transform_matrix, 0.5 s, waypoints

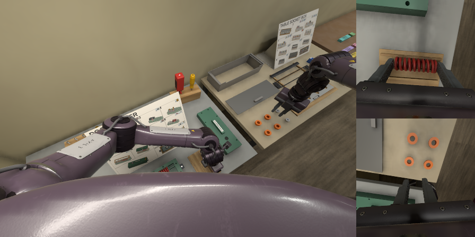R 496 -491 179, 0 0 -100, -71 -71 -1, 26. L 288 -167 37, 10 -18 -98, -86 -50 0, 89. Base. Head 0 60. Camera 123 -4 769, 50 0 -87, 0 -100 0
right matrix: 0.708 -0.706 0.004 0.496 -0.706 -0.708 0.004 -0.491 0.000 -0.006 -1.000 0.179; gripper: 0.026
left matrix: 0.493 -0.864 0.105 0.288 -0.846 -0.504 -0.177 -0.167 0.206 -0.001 -0.979 0.037; gripper: 0.089
base: 0.000 0.000 0.000
head: 0.000 1.049

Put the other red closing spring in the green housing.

right matrix: 0.708 -0.707 0.004 0.496 -0.707 -0.708 0.005 -0.491 -0.001 -0.006 -1.000 0.179
left matrix: 0.457 -0.884 0.096 0.285 -0.866 -0.467 -0.179 -0.161 0.203 -0.001 -0.979 0.066; gripper: 0.080
head: 0.000 1.047
